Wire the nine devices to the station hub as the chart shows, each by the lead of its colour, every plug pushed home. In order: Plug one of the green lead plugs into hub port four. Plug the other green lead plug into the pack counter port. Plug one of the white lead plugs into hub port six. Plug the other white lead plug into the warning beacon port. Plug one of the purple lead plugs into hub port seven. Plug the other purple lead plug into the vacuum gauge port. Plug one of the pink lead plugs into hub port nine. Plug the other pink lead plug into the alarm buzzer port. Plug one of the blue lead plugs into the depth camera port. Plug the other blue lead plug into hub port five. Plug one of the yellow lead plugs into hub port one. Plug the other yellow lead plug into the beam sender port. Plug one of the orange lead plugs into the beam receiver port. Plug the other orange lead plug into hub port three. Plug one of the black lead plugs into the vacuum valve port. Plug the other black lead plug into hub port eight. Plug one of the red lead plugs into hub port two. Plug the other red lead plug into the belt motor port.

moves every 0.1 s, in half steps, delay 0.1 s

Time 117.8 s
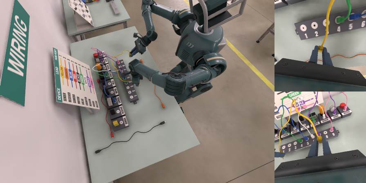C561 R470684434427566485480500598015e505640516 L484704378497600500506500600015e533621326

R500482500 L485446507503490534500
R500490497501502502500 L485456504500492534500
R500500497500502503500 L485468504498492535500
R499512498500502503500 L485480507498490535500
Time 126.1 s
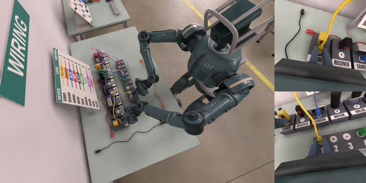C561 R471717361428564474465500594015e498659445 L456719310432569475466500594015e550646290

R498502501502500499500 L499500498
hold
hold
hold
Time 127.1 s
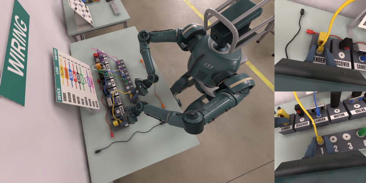C561 R471717362428565474465499594030e498658446 L456719310433570475466501594030e550644290

R549454524e500474516 L554442520
R553452529e500468516 L565434521
R549454527 L574434526
R538460523 L580442529e536450477
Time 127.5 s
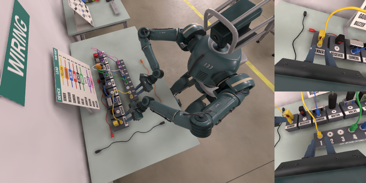C561 R482708366428564474465500594030e498652449 L468706314432569475466500594030e557634284

R528468518 L588452533e535452483
R520476517 L592460532e534462484
R515480518502498496500 L591470528502502496500e536470480
R515482521504494492500 L588478520502506493500e540474476
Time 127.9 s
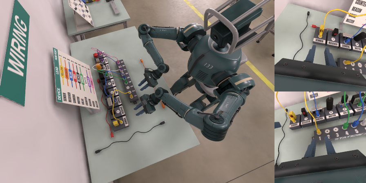C561 R488701371429565474465500594030e499649453 L488696321432570476466500594030e565625279

R517486530507486486500 L580488511502514487500e548480470
R519488539510480481500 L575498502504520481500e557488462
R520488546512478477500 L573502496506522476500e563494460
R522490544513476476500 L569506492505524475500e562496465
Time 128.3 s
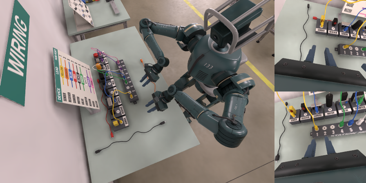C561 R492698378440574470454499589030e503645466 L505694323438577485478501597030e577622272

R522490544515476474500 L566506491503524476500e561496470
R519492544516476476500 L563506494503524476500
R513496547518474477500 L553508497501524473500
R507502549518474477500 L541510502499526474500
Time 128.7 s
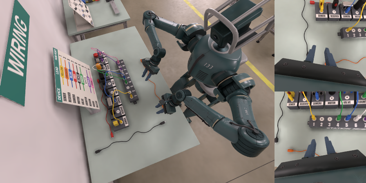C561 R497696388461587470438499579030e509642479 L520695322451587498496500600030e589622266

R502508548517474480500 L525512508498526473500
R497512549519474482500 L513514512497526471500
R493514550520474483500 L506516516495526473500
R493514550521474485500 L506516516495526473500
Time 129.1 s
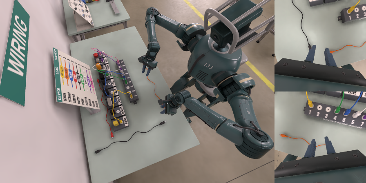C561 R497697399480595476424500565030e514643487 L525697324470595505516500599030e585622268

R494514549521474485500 L507514515494526474500
R494514549522474486500 L506514516492528475500
R494514549522474489500 L507516518491528474500
R494514549522474489500 L507516518489526475500
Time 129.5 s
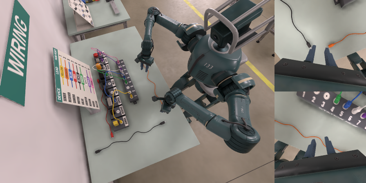C561 R496701411495599491412500547030e515644488 L526701328493600503538500592030e576622273

R493514550525474489500 L506514516488526476500
R493512548525474492500 L507514515488526476500
R493512548525474492500 L507516515486526478500e452498546
R494514549526474494500e497494497 L506514516485526479500
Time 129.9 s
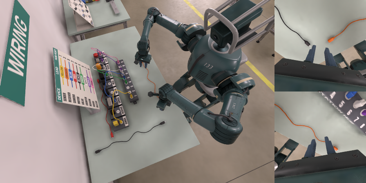C561 R495703420502600507405500530030e514644488 L527704331509599495554500584030e565622282

R494514549525474495500e499492498 L507514518482526479500
R494512549526472496500 L507516518482526479500
R494514549526472496500 L506516516482526481500
R494514549527474498500 L509514516482528481500
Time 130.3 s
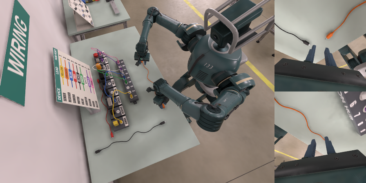C561 R494707432502596528400500508030e514644487 L529707335523594476571500570030e555623293

R496514551526474499500 L509514516480528483500
R494514549525474502500 L507516518479526484500
R494514549525474502500 L507516518477526485500
R496514548524474503500 L507514518477526485500
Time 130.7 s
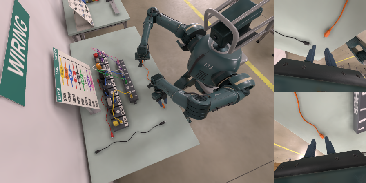C561 R493710443495588546401500488030e514645488 L531710339528586456584500554030e546626306

R496512548524474506500 L509514516477526488500
R496512548524474506500 L509514516478526490500
R497510539519480504500 L506512513481520493500
R498508528515484506500 L503510510485516494500
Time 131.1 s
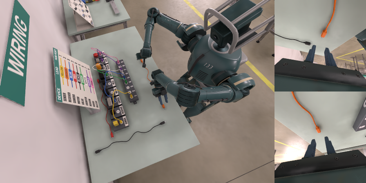C561 R492712452483580557404500472030e516647491 L532713342526576440592500539030e541629320

R499506514508492504500 L501504504492508496500
R500502506503498500500 L501502502
L500500500500500500500
L500500500
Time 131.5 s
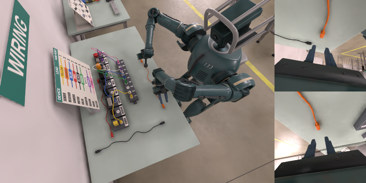C561 R492713455479577561406500467030e517647491 L532714343524572435594500535030e541630323

R500502500 L500502500
R500514500 L500514500
R500530500 L500528500
R500542500e490506488 L499540498500502500500
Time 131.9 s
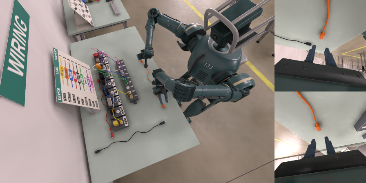C561 R492716455479577561406500467030e516648491 L532717343524572435594500534030e540632323

R500546500 L499544498
R502540499 L500540500
R502532499 L500532500e495528497
R500522500 L500522500e495530491
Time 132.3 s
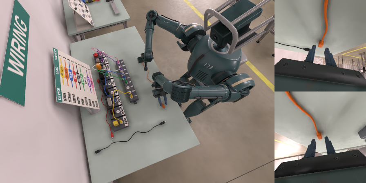C561 R492725455479576561406500467030e514650488 L532725343523572434594500533030e539639324

R500514500 L500514500e498520488
R500508500 L500508500e499512493
hold
R500500500
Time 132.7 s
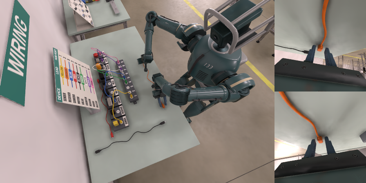C561 R492727455479577561406500467030e514651487 L532727343523572434594500533030e538642323

R500500500500502500470 L500500500500500500470
hold
hold
hold
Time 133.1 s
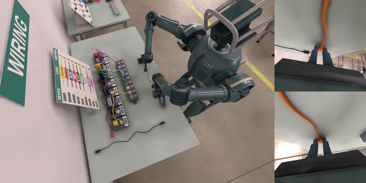C561 R492727455479577561405500468015e513651487 L532727343523572434594500533015e538642323

hold
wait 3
R500480497 L497480500501498502500
R498458491496504498500 L494458500504496502500
R495444478490510498500 L486444499510490502500
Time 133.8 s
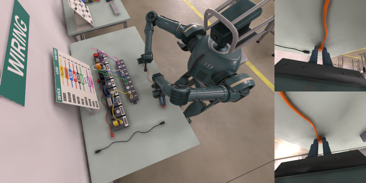C561 R491724455479577561405500468015e514649488 L532724342523572435594500534015e539639321

R492444465486516496500 L479442500515484506500
R488448452481520496500 L469444500518478509500
R488452445476524494500 L464448501522476510500
R486456444475526495500 L464454501523474512500
